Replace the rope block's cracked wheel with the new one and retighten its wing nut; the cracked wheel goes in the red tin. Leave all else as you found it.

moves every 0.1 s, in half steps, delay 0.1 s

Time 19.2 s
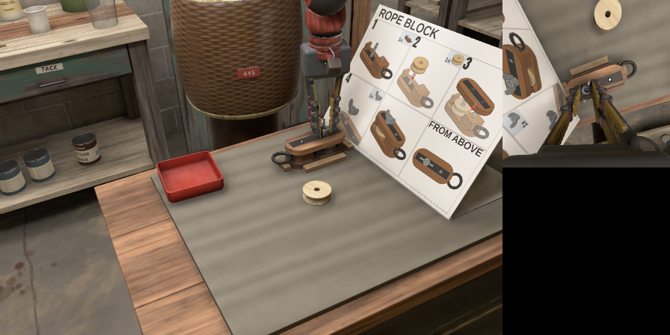C535 R530631478500600500401500490031e515464510

R498498500500548500500
R496498501500588500500
R496498503500610500500
R498496502500614498500
R498496502500614498500
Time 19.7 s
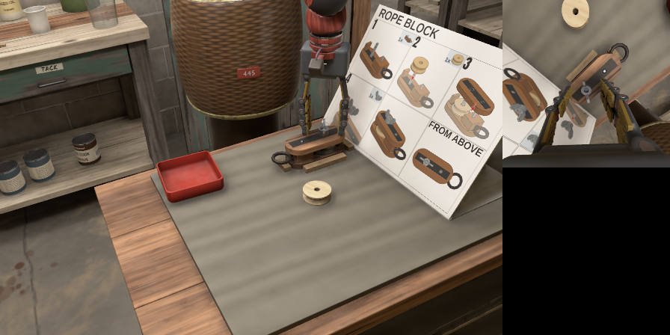C535 R530632478500600500413500549061e515464511

R498496502500616498500
R498498502500616500500
R498498500500616498500
R496496501502614498500
R496496501502614498500
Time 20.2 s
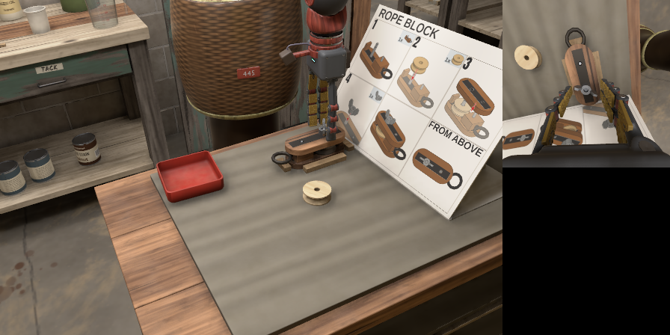C535 R530632478500600499496501600061e515464511

R496496503500614500500
R498498502500614500500
R498496502500616498500
R498496502500616498500
R498496500500616498500
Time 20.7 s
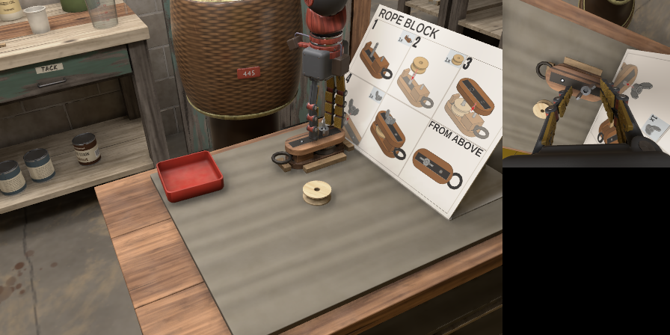C535 R530632478500600500576500565061e515465511

R498496500502614498500
R498496500502614498500
R498496502500608500500
R498498502500570500500
R498498502500528500500
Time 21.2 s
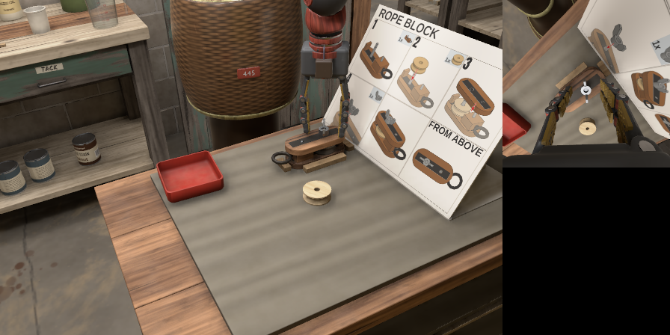C535 R530631477500600500593500464061e515465511

R496498503
R496496503
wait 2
R498496502500500500460
R498496502500500500460
R498498502500500498460
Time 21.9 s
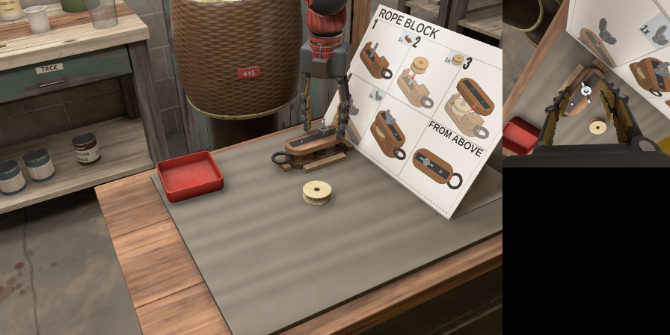C535 R530631478500600500592500460061e515465511

hold
hold
R498496500500500500460
R498496502500500500460
R498496502500500500460
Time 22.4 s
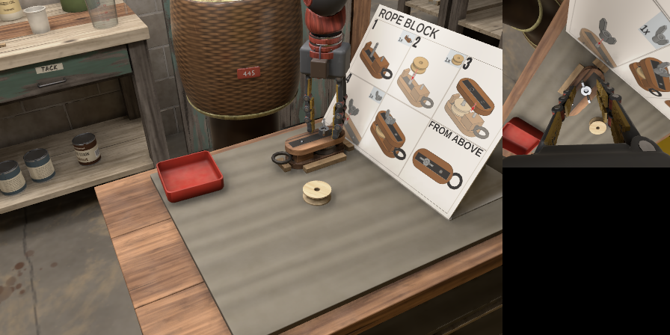C535 R530632478500600500592500460041e515465511

R496496503500500500463
hold
hold
hold
R498496502500492500500
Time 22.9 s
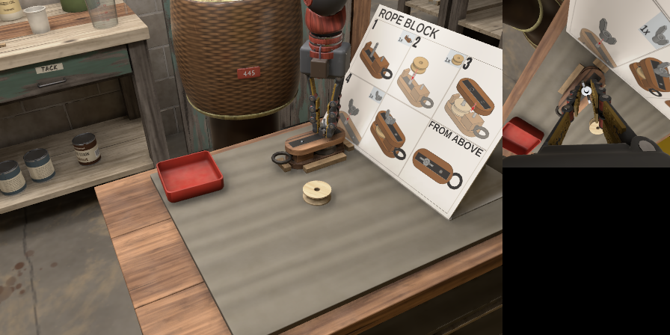C535 R530632478500600500592500460020e515465511

R498496502498454500500
R498496502498412500500
R498496502500388500500
R498496500500384502500
R498496500498382502500
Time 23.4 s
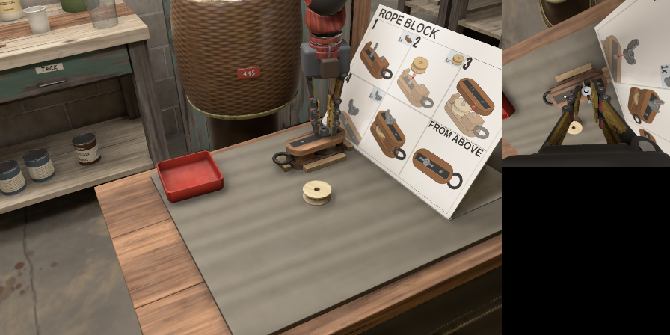C535 R530632478500600500598500519020e515465511

R498496500498382500500
R498496502500382500500
R498496502500382502500
R498496502498382502500
R498496502498384500500
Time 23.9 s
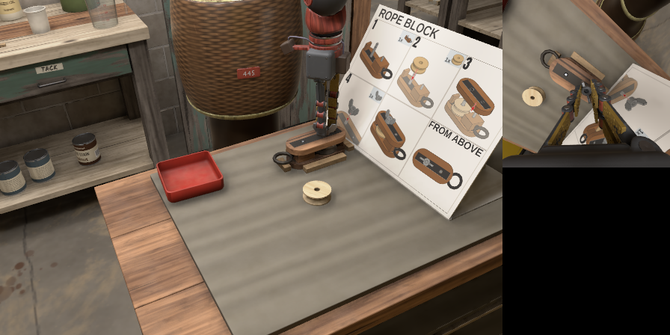C535 R530631478500600500524500597020e515465512

R498496502498384500500
R498496502498382500500
R498496502498382502500
R496496503500382502500
R496496503500382500500
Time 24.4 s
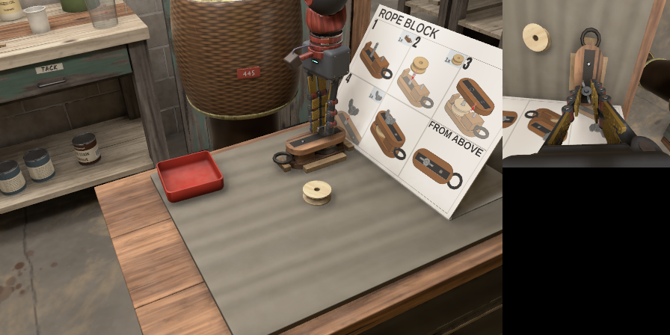C535 R530631477500600500429500571020e515465512

R497496505500382500500
R497496505500384500500
R497498505500390502500
R496498503500428502500
R496498503500470500500
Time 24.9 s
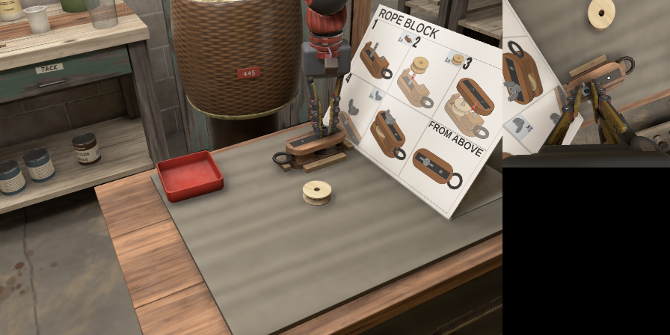C535 R530631477500600500400500490020e515465512

Re509498482
hold
hold
hold
R496498503500502500540
R496498503500504500540
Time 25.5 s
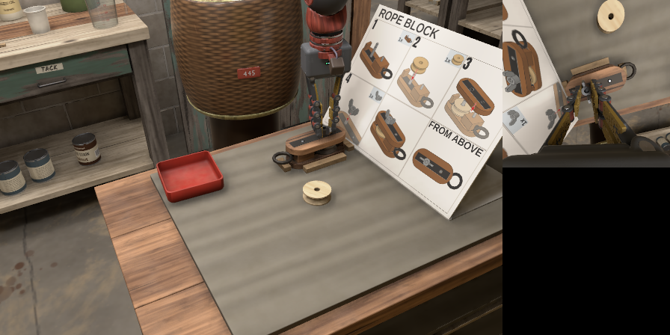C535 R530631477500600500401500485020e515465512

R496498503500504500540
R496496503500504500540
R498496502500504500500
R498496502500512500500
R498498500500550500500
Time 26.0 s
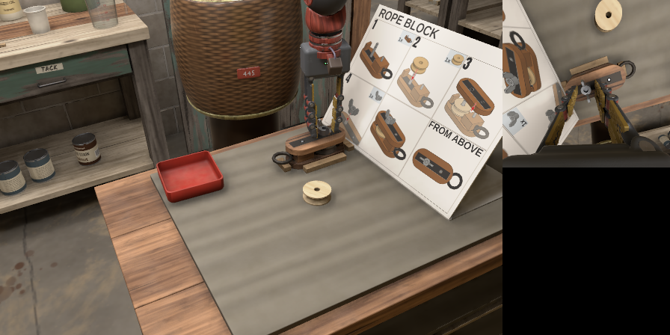C535 R530631478500600500401500488046e515465512

R498496500500590498500
R498496502500612498500
R498496502500616498500
R498496502500616500500
R498496500500616500500
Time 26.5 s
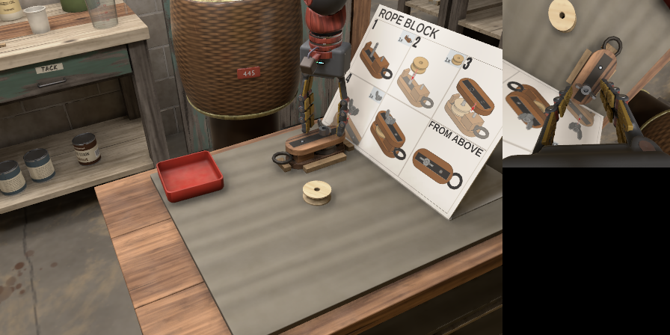C535 R530631478500600500418500557061e515465512

R498498500500616498500
R496498503500616498500
R496496503502616498500
R498496502502616498500
R498496500500616500500
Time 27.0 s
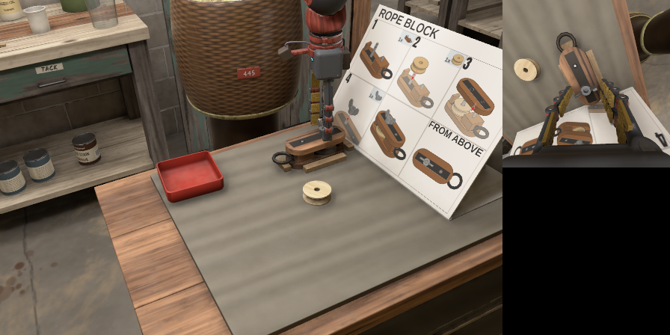C535 R530631478500600500515500599061e515465512

R496498503500616500500
R498496502500616498500
R496498503500616498500
R496496503502616498500
R496498503502616498500
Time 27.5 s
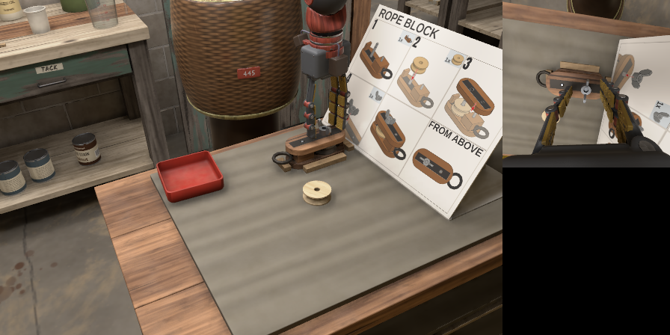C535 R530631478500600499592500539061e515465512

R498496502500616498500
R498498502500616500500
R498496502502616500500
R498496502502616498500
R498496500500616498500
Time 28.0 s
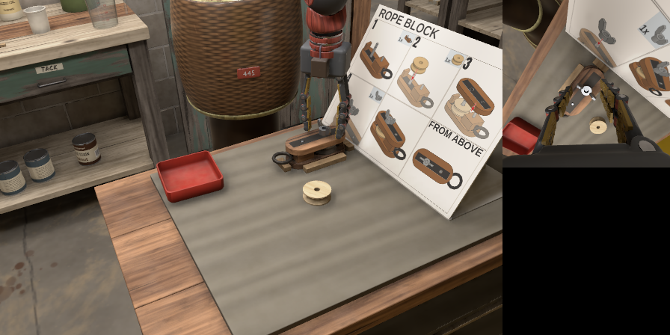C535 R530631478500600500581500441061e514465513

R498498500500616498500
R498496500500616498500
R498496502500616500500
R498496502500616500500
R498498502500616498500
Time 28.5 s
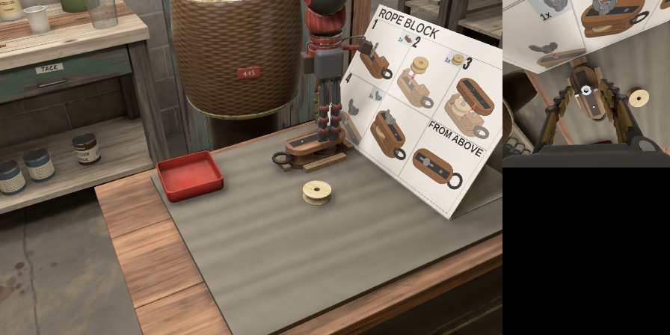C535 R530631478500600500502500400061e514465513

R498496500500616498500
R496496503500610498500
R498496502500572500500
hold
R498496502500504500500
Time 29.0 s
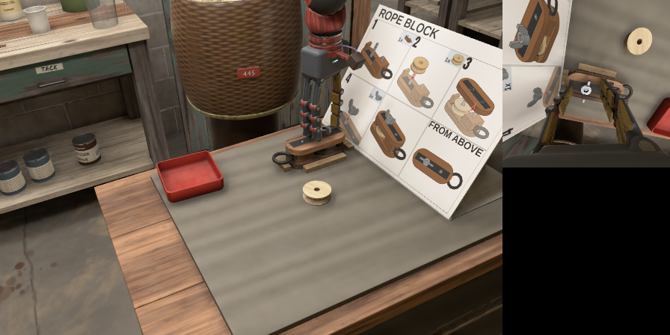C535 R530631478500600500422500437061e514465513

hold
hold
R498498500500500500460
R498498500500500500460
R498498502500500500460
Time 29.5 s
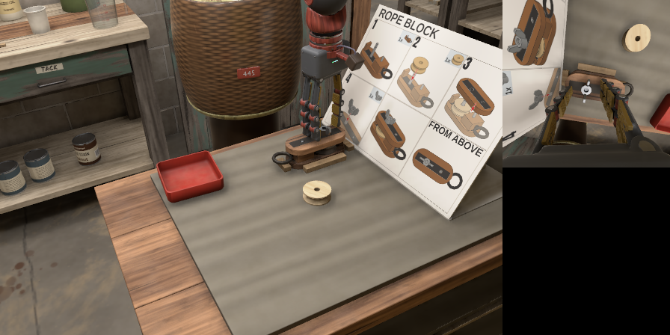C535 R530631478500600500421500439061e514465513

hold
hold
R498496500500498498460
R498496500500498500460
R496496501500500500460
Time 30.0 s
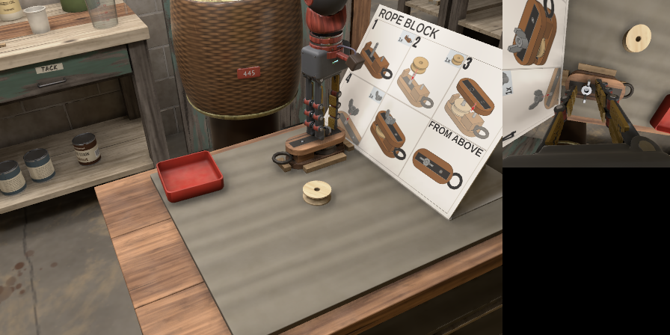C535 R530631478500600500421500438035e514465513

hold
hold
hold
hold
R498496502500476500500
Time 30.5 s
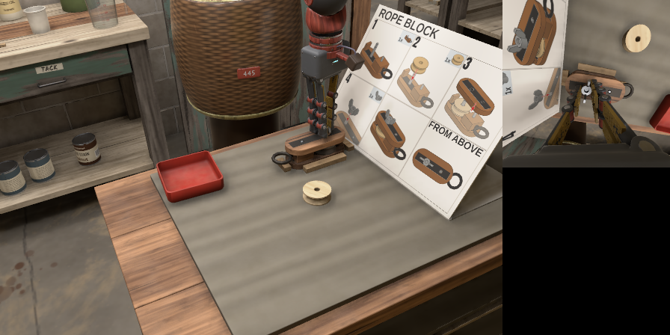C535 R530631478500600500421500438020e514465513

R498496502500432500500
R498496502498396500500
R498496502498384500500
R498496502498382500500
R498496502500382502500
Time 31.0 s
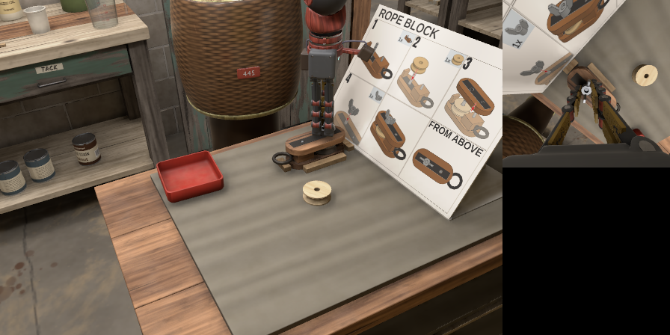C535 R530631478500600500491500400020e514465513

R498496502498382502500
R498496502498384500500
R498496502500384500500
R498496500500382500500
R498496500500382500500
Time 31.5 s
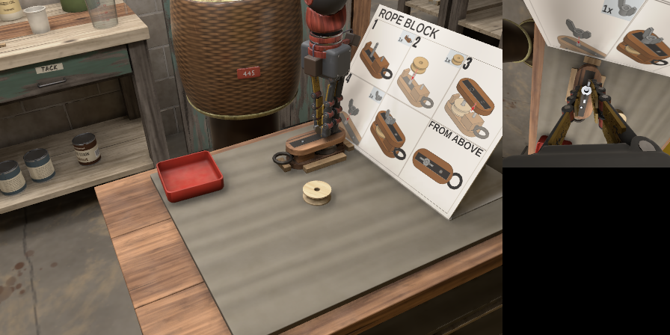C535 R530631478500600500580500441020e514465513

R496496503498382500500
R496496503498382500500
R496496503498382502500
R498496502500382502500
R498496502500382502500
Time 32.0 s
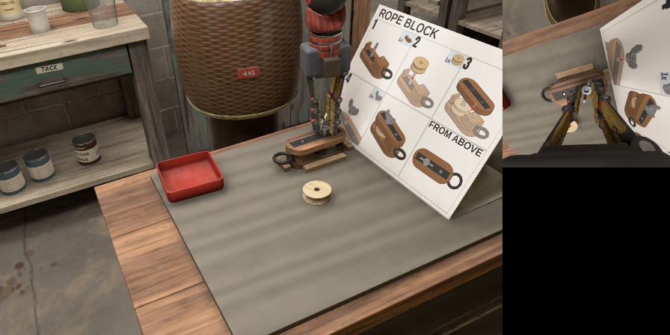C535 R530631478500600500592500539020e514465514

R496496503500382502500
R496496503498382502500
R496496503498382502500
R498496502498382502500
R498498502500382502500
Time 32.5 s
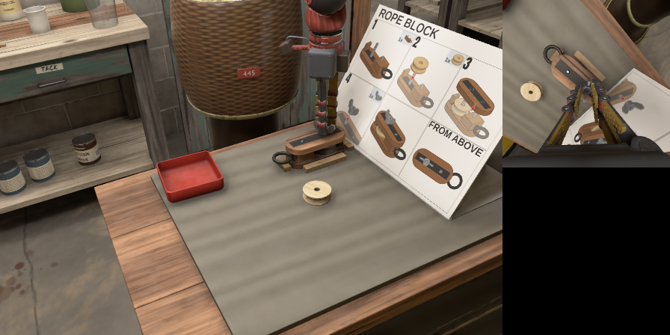C535 R530631478500600500524500597020e514465514

R498498502500382502500
R496498503500384500500
R496496503500384500500
R496496503498382500500
R496496503498382500500
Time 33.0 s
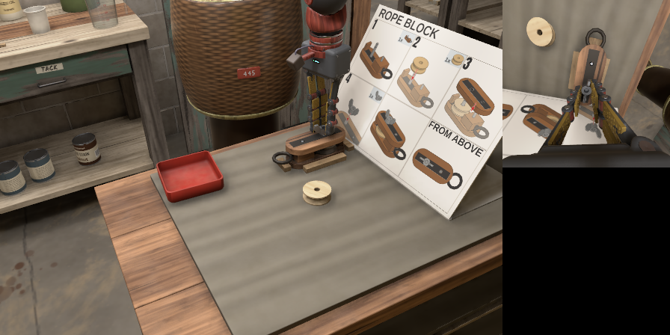C535 R530631478500600500422500563020e514465514

R496496503498382500500
R496498503500382502500
R496498501500406502500
R496498503500450500500
Re508500489
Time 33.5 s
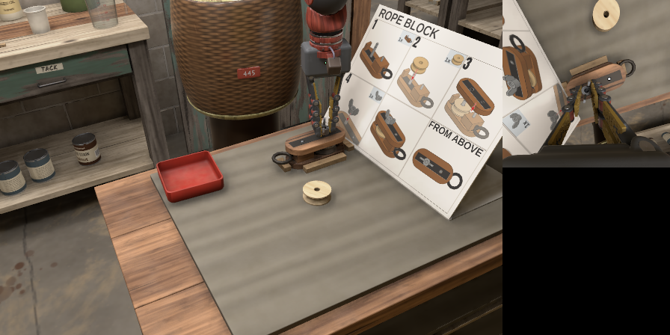C535 R530631477500600500401500486020e514465514

hold
hold
R498498502500502500540
R498498502500504500540
R498496502500504500540
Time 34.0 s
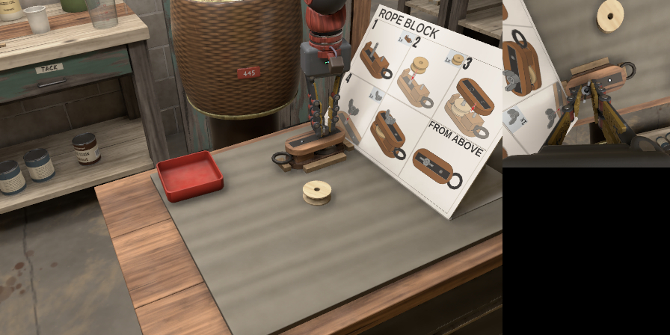C535 R530631478500600500401500485020e514465514

R498496502500504500540
R498496500500504500537
R498498500500512500500
R498498500500548498500
R498496500500588498500
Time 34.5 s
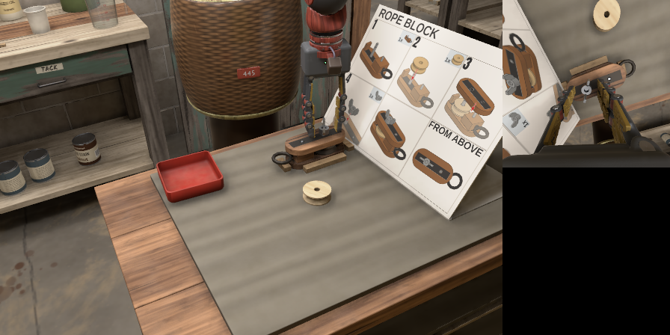C535 R530631478500600500400500493053e514465514

R496496503500612498500
R496496503500616500500
R498496502500616500500
R500496500500614498500
R498498500500614498500
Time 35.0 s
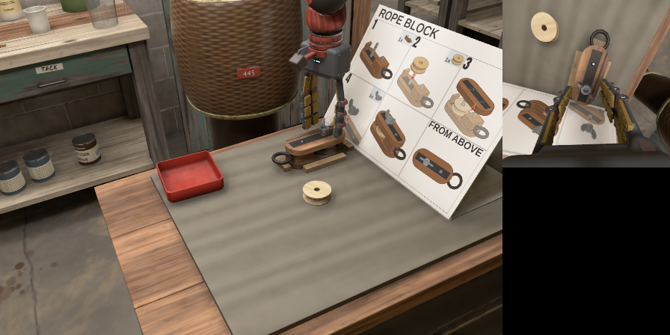C535 R530631478500600500446500584061e514465514

R496498501500614498500
R496496503502616498500
R498496502502616498500
R498496502500616500500
R498496502500614500500
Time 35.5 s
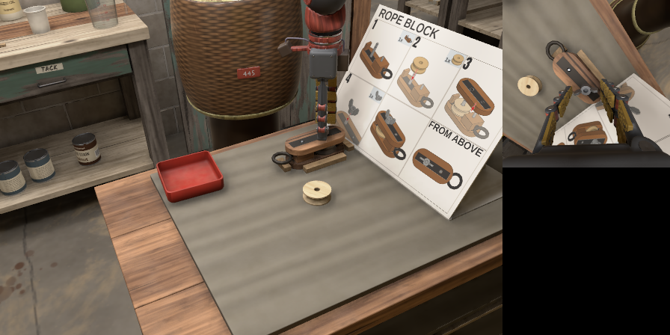C535 R530631478500600500533500594061e514465514

R498496502500614498500
R498496500500614498500
R496498501502616498500
R498498500502616498500
R496498503502614498500
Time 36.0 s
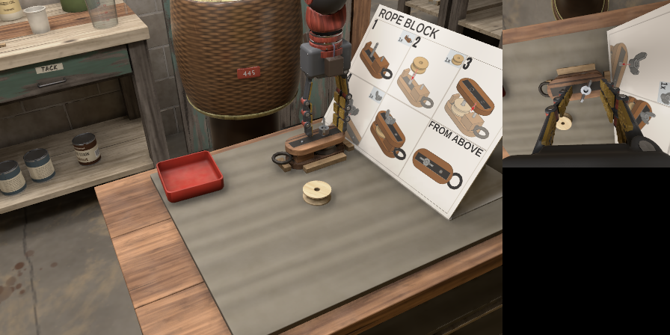C535 R530631477500600500598500522061e514465514

R498496502500606500500
R497496505500570500500
R498496502
hold
R498496500500500500500
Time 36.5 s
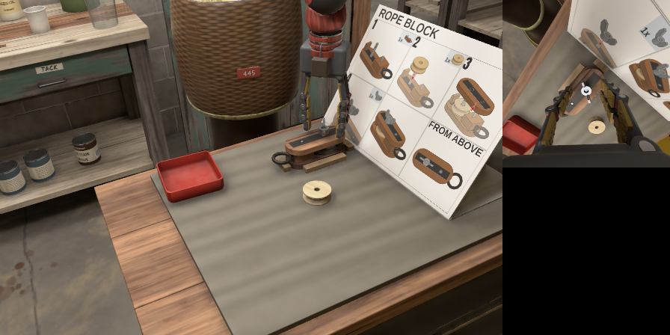C535 R530631477500600500592500462061e514465514

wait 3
R498498502500500500460
R496498503500500500460
R496496503500500500460
hold
R498496502
R498498502500500500460
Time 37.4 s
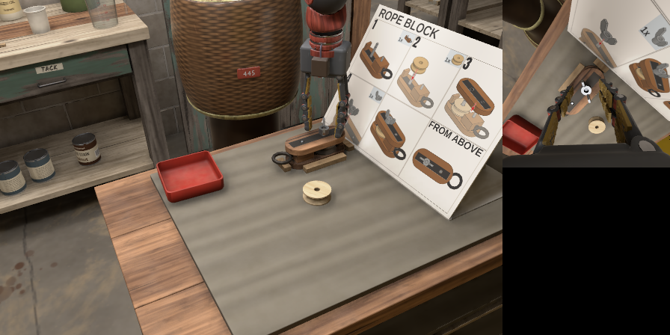C535 R530631478500600500592500461049e514465514

R498498502500500500460
R498496502500500498460
hold
hold
hold
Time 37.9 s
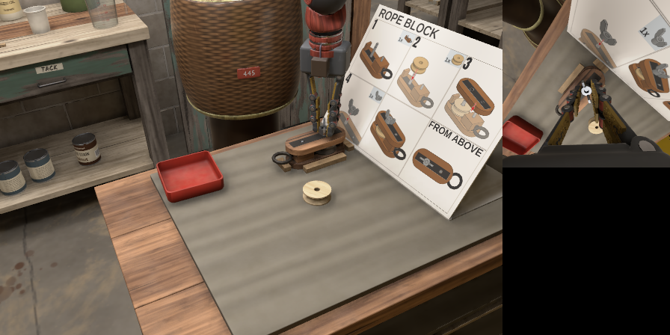C535 R530631478500600500592500461020e514465514

hold
R498496500500476500500
R498496502500432500500
R498496500498398500500
R496496503498384500500
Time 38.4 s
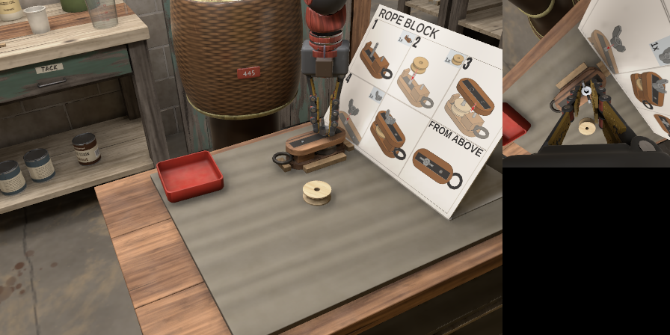C535 R530631478500600500600500490020e514465514

R498496502498384502500
R498496502498384502500
R498496500498384502500
R498496500500382500500
R498496502500382502500
